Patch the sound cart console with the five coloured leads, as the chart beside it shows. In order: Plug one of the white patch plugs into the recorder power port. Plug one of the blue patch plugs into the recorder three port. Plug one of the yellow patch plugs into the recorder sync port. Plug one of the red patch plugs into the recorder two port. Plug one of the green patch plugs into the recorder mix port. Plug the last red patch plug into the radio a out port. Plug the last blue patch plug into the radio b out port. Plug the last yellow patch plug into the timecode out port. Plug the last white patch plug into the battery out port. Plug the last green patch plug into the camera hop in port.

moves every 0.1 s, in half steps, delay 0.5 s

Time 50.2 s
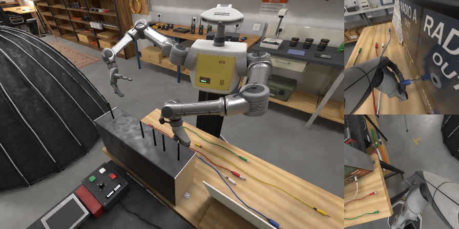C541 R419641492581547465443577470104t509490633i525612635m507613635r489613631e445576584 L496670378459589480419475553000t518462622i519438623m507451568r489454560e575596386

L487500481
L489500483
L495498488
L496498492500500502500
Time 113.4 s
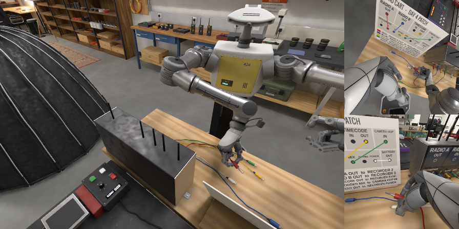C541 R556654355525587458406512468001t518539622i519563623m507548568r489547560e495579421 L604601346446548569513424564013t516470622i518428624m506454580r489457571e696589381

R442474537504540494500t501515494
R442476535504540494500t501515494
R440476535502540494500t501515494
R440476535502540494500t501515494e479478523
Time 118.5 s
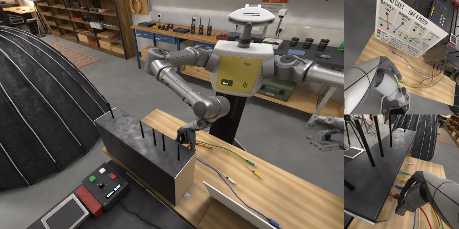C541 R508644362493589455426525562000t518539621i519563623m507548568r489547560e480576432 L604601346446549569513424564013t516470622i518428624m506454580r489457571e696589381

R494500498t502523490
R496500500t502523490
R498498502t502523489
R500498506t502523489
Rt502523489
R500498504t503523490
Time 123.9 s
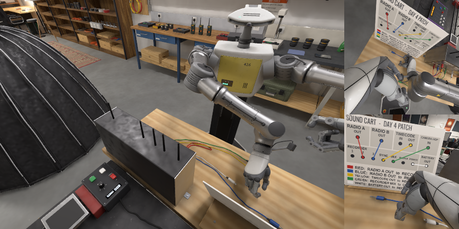C541 R580663324524589462424492435013t516530622i518572624m507547580r489543571e526586411 L604601346446549569513424564013t516470622i518428624m506454580r489457571e696589381

R500500500498498500500
hold
hold
hold
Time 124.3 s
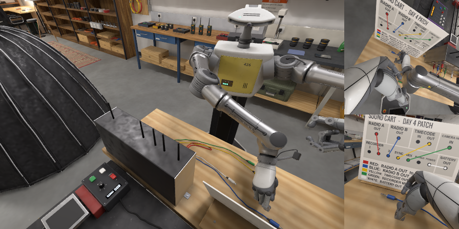C541 R585667318526590464432490427013t516530622i518572624m507547580r489543571e530591410 L604601346446549569513424564013t516470622i518428624m506454580r489457571e696589381

hold
hold
R496496502
hold
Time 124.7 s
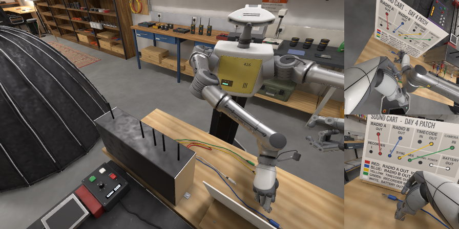C541 R585668318526589464433490426013t516530622i518572624m507547580r489543571e530591410 L604601346446549569513424564013t516470622i518428624m506454580r489457571e696589381

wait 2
R498502496
R499508488
R497516478
R497524468
R500530466
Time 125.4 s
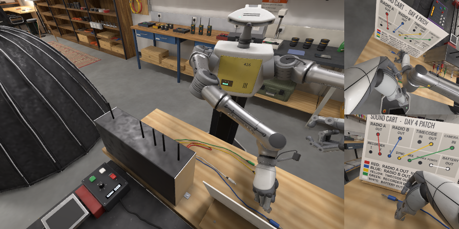C541 R585667317526589464433490426013t516530622i518572624m507547580r489543571e530591410 L604601346446549569513424564013t516470622i518428624m506454580r489457571e696589381

R503534474498500498500
R503530484
R502528492
R502520498
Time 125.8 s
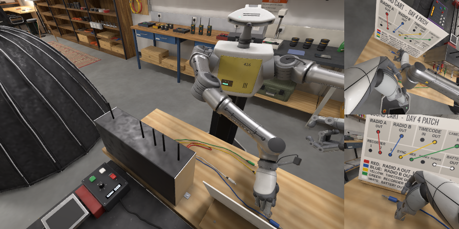C541 R584671312526590464433490426013t516530622i518572624m507547580r489543571e533596409 L604601346446549569513424564013t516470622i518428624m506454580r489457571e696589381

R502514502
R500508504
hold
hold
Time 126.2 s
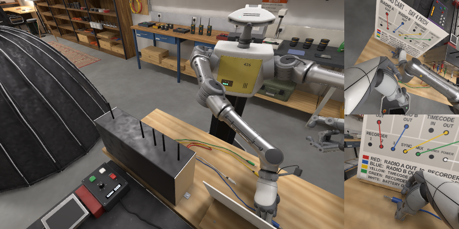C541 R585678308527589464433490426013t516530622i518572624m507547580r489543571e539603409 L604601346446549569513424564013t516470622i518428624m506454580r489457571e696589381

R498492504
R498482506
R497468514
R497456526
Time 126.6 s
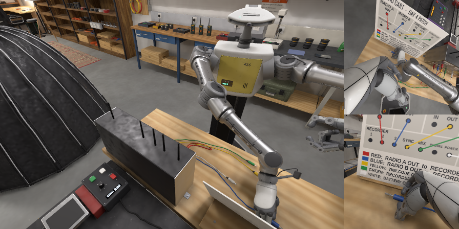C541 R586680308527589463433490426013t516530622i518572624m507547580r489543571e540605410 L604601346446549569513424564013t516470622i518428624m506454580r489457571e696589381

R494450540
R492452546
R492464540
R495478530
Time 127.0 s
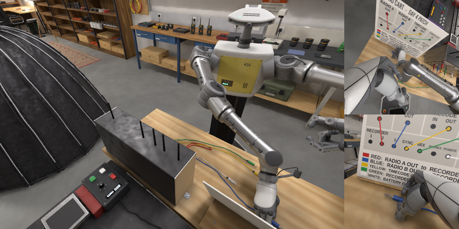C541 R585677308527589463433490427013t516530622i518572624m507547580r489543571e538603409 L604601346446548569513424564013t516470622i518428624m506454580r489457571e696589381

R497488518
R500494510
hold
hold
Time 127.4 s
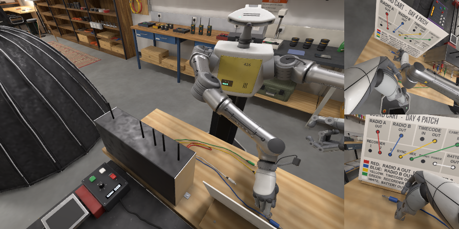C541 R584669316527589463433489427013t516530622i518572624m507547580r489543571e530593410 L604601346446549569513424564013t516470622i518428624m506454580r489457571e696589381

R498498504
hold
R498498502
R498502496500498500500
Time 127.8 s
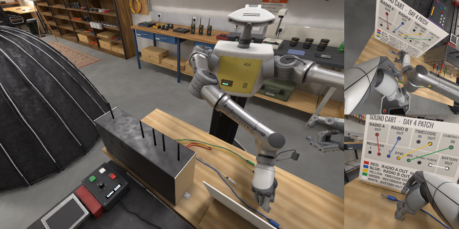C541 R584667318527589463433490427013t516530622i518572624m507547580r489543571e529591410 L604601346446549569513424564013t516470622i518428624m506454580r489457571e696589381

R501508488
R499518476500496500500
R502524466500494502500
R504530466500494502500
R505534472498494500500
R505532484
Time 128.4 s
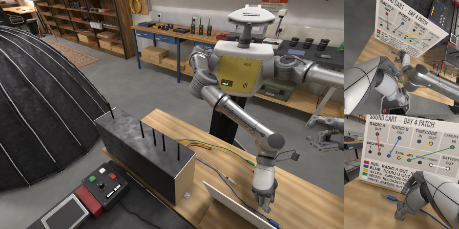C541 R584668316527589464434490426013t516530622i518572624m507547580r489543571e530592410 L604601346446549569513424564013t516470622i518428624m506454580r489457571e696589381

R504528494
R502518500
R502514502500500500500
R500508504
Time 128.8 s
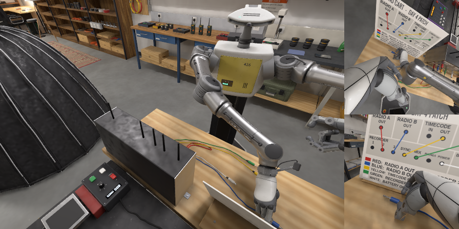C541 R585675309527590466437490423013t516530622i518572624m507547580r489543571e535600409 L604601346446549569513424564013t516470622i518428624m506454580r489457571e696589381

hold
R498498504
hold
hold
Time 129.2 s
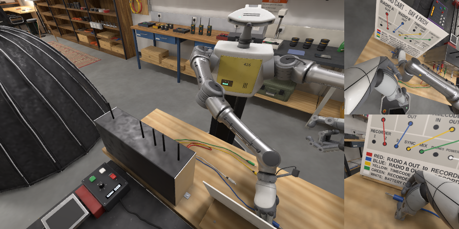C541 R586680308528590465437490423013t516530622i518572624m507547580r489543571e538604409 L604601346446549569513424564013t516470622i518428624m506454580r489457571e696589381

Rt500503500i500497500
R500498502t500504500i500495500
Rt501504500
R500498502t501504500i501495500
Rt501504500i501495500
Rt501504500i501495500
Rt500499500i500499499
